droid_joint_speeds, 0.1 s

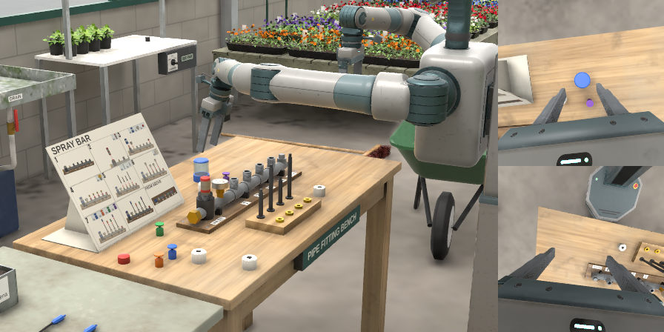R joints 106 59 -87 131 -72 97 -107, 440 -283 268, 0 0 -100, 0 100 0, 128. L joints 90 1 -96 48 83 -75 -132, 823 -15 128, 26 0 -97, -2 -100 0, 76. Torso joints 689. Base. Camera -354 2110 842, 41 -86 -31, -90 -44 0

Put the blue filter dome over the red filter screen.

[0.00, 0.00, 0.00, 0.00, 0.00, 0.00, 0.00, 0.00, -0.02, -0.04, 0.01, -0.08, -0.01, 0.01, -0.04, 0.41, 0.000, 0.000, 0.000, 0.00]
